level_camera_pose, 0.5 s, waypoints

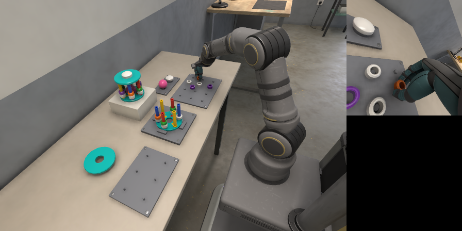R 97 523 834, 0 100 0, -25 0 97, 20, tips 13 22 105, 18 55 106, 3 55 105. Base. Camera 545, -5 68 73, 100 7 0
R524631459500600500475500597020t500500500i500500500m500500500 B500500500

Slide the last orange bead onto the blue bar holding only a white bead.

R524625457500600500469500595004t500506498i500496499m500496499
